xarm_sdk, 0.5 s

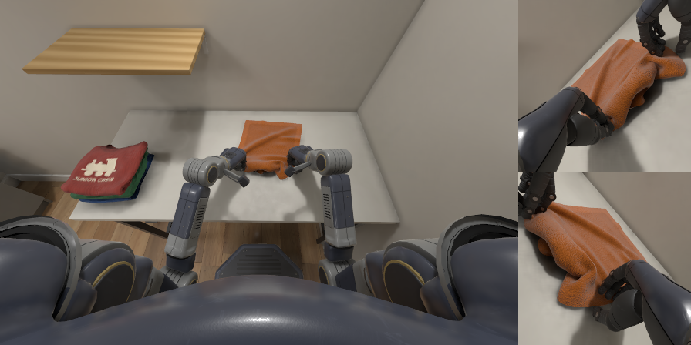R 449 -134 16, 3 2 -100, 94 33 4, 20, tips 15 29 124, 21 64 125, 4 64 125, -12 65 122, -28 67 109. L 443 64 21, 13 -11 -98, -90 40 -17, 0, tips 12 -44 125, 20 -48 125, 4 -59 126, -13 -48 122, -27 -49 109. Base. Head 0 60. Camera 98 0 585, 50 0 -87, 0 -100 0
right.set_servo_cartesian([449.4, -133.5, 16.5, 177.8, -0.2, 109.0])
right.set_gripper_position(179)
right.move_thumb(15.3, 29.1, 124.5)
right.move_index(21.1, 64.3, 125.2)
right.move_middle(4.1, 64.5, 125.1)
right.move_ring(-12.4, 65.1, 121.7)
right.move_little(-27.8, 66.7, 109.1)
left.set_servo_cartesian([443.2, 64.5, 20.6, -170.3, -2.6, -114.5])
left.set_gripper_position(0)
left.move_thumb(11.7, -44.1, 124.7)
left.move_index(20.1, -47.6, 124.7)
left.move_middle(4.1, -58.7, 126.2)
left.move_ring(-12.8, -48.1, 121.9)
left.move_little(-27.1, -49.4, 109.4)
base.move(0.0, 0.0, 0.0)
head.move(-0.1, 59.9)

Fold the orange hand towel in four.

right.set_servo_cartesian([444.9, -145.5, 14.9, 178.0, -0.1, 110.3])
right.set_gripper_position(177)
right.move_thumb(15.4, 28.7, 124.5)
right.move_index(20.5, 64.4, 125.3)
right.move_middle(4.1, 63.5, 125.1)
right.move_ring(-12.4, 65.0, 121.7)
right.move_little(-27.7, 66.6, 109.1)
left.set_servo_cartesian([434.7, 83.4, 18.1, -171.3, -2.1, -112.4])
left.move_thumb(18.7, -74.5, 110.6)
left.move_index(19.4, -32.0, 117.2)
left.move_middle(4.8, -45.8, 121.3)
left.move_ring(-12.6, -47.5, 121.5)
left.move_little(-27.1, -49.3, 109.4)
head.move(-0.2, 59.8)
